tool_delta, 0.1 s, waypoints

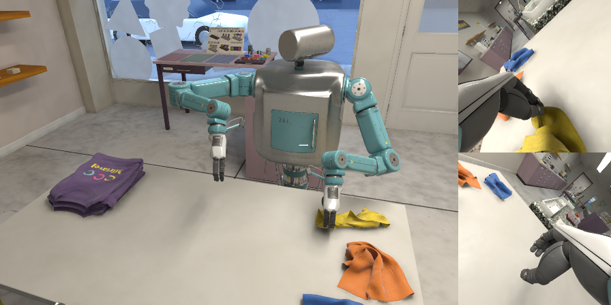R -51 616 976, 0 100 0, -11 0 -99, 41, tips 15 19 124, 21 75 125, 4 75 126. L 309 778 884, 0 100 -2, 16 2 99, 0, tips 15 -40 125, 21 -48 125, 4 -48 126. Base. Camera 1618, -2 48 88, 100 4 0

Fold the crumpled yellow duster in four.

R500500500499500500501t500501500i500500500m500500500 L504499474498500500500t505463481i497523488m501513492 B500500500
